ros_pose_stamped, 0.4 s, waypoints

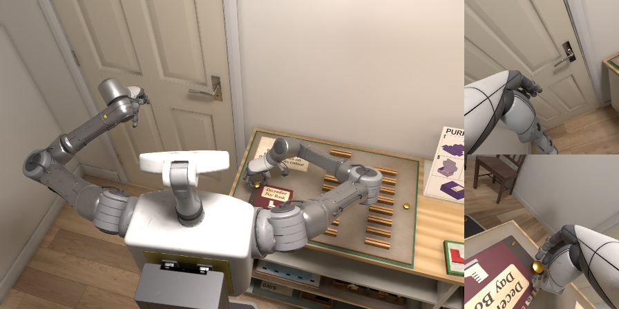R 521 -105 93, 0 0 -100, -12 99 0, 30, tips 15 28 134, 26 74 136, 7 74 135, -11 44 68. L 585 336 397, 0 0 -100, -100 0 0, 104, tips 9 10 133, 25 -112 135, 7 -113 135, -11 -113 131. Base. Camera -467 -243 1523, 61 14 -78, 15 -99 -6
right_pose: {position: {x: 0.5207, y: -0.1045, z: 0.0927}, orientation: {x: -0.062, y: 0.998, z: 0.000, w: 0.000}}
right_gripper: {position: 0.0297}
right_thumb: {thumb_x: 0.0149, thumb_y: 0.0281, thumb_z: 0.1341}
right_index: {index_x: 0.0255, index_y: 0.0744, index_z: 0.1357}
right_middle: {middle_x: 0.0067, middle_y: 0.0737, middle_z: 0.1352}
right_ring: {ring_x: -0.0110, ring_y: 0.0444, ring_z: 0.0680}
left_pose: {position: {x: 0.5849, y: 0.3363, z: 0.3971}, orientation: {x: 0.708, y: -0.707, z: 0.000, w: 0.001}}
left_gripper: {position: 0.1037}
left_thumb: {thumb_x: 0.0088, thumb_y: 0.0099, thumb_z: 0.1331}
left_index: {index_x: 0.0249, index_y: -0.1125, index_z: 0.1348}
left_middle: {middle_x: 0.0065, middle_y: -0.1126, middle_z: 0.1353}
left_ring: {ring_x: -0.0114, ring_y: -0.1132, ring_z: 0.1313}
base: {forward: 0.0000, left: 0.0000, turn_left: 0.000}

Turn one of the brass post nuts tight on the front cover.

right_pose: {position: {x: 0.5207, y: -0.1030, z: 0.0956}, orientation: {x: -0.370, y: 0.929, z: 0.000, w: 0.002}}
right_gripper: {position: 0.0300}
right_thumb: {thumb_x: 0.0147, thumb_y: 0.0278, thumb_z: 0.1340}
right_index: {index_x: 0.0255, index_y: 0.0744, index_z: 0.1358}
right_middle: {middle_x: 0.0067, middle_y: 0.0734, middle_z: 0.1353}
right_ring: {ring_x: -0.0105, ring_y: 0.0441, ring_z: 0.0696}
left_pose: {position: {x: 0.5846, y: 0.3364, z: 0.3968}, orientation: {x: 0.708, y: -0.707, z: 0.000, w: 0.001}}
base: {forward: 0.0001, left: 0.0001, turn_left: 0.000}
